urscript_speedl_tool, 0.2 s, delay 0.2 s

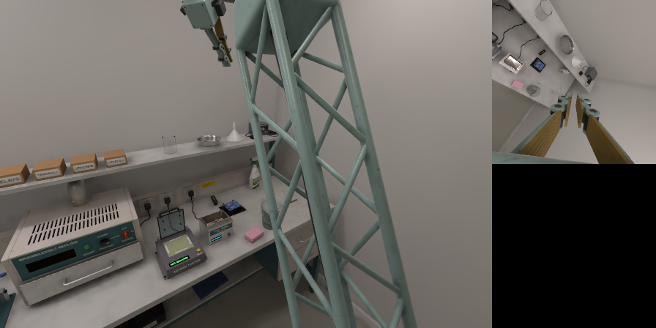R -78 -73 940, 26 72 64, 29 -69 66, 13. Base. Head -35 22. Camera 816, 0 38 93, 100 0 0

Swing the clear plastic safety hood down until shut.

speedl(in_tool([0.001, 0.002, -0.002, 0.00, 0.00, 0.00]), a=5)
rq_move(236)
set_base([0.000, 0.000, 0.00])
set_head([0.00, 0.00])
